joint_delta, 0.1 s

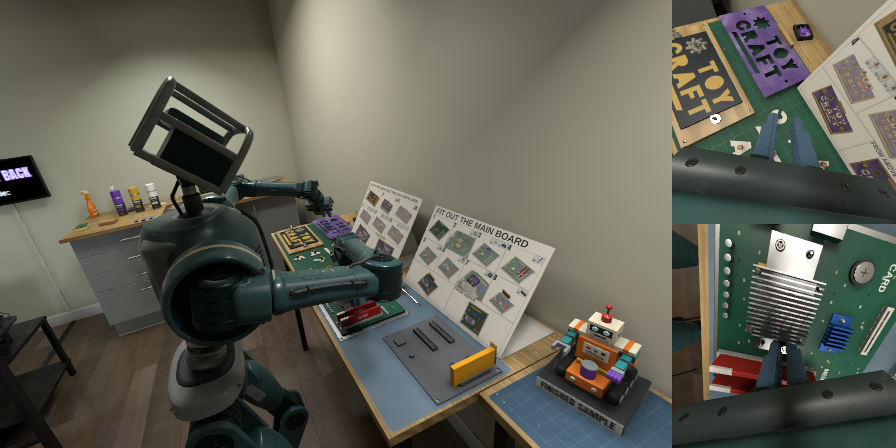R joints 79 4 -98 88 -101 81 -32, 398 62 42, 0 0 -100, 89 46 0, 8. L joints 116 79 -123 105 -129 74 84, 488 532 187, 42 52 -75, 77 -64 0, 18. Torso joints 437. Base. Camera 110 -732 643, 29 89 -36, 92 -36 -13

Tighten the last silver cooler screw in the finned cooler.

R489504515502488513757492 L500500500501500501500500 B500500500
